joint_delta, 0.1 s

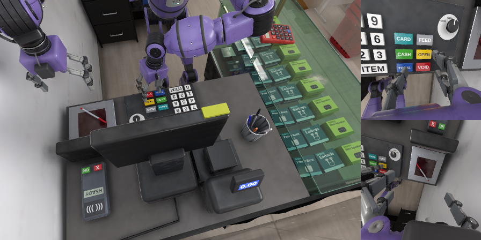R joints 60 101 -5 95 101 -109 20, 517 -457 283, 0 0 -100, 0 -100 0, 128. L joints 129 30 -92 106 -92 64 120, 451 -201 75, 5 -19 -98, 26 -95 20, 70. Torso joints 339. Camera 965 -216 819, -41 13 -90, 24 97 3

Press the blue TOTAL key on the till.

R501500500500500500500500 L500500500499501500499500
